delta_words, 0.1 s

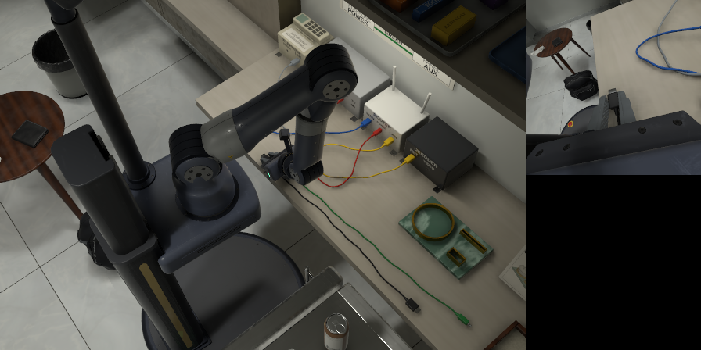R -107 1400 992, -48 63 61, 79 1 61, 19. Camera 1418, -7 83 55, 100 9 0

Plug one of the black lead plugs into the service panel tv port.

R up 6 away 1 tipaway 0 close 19
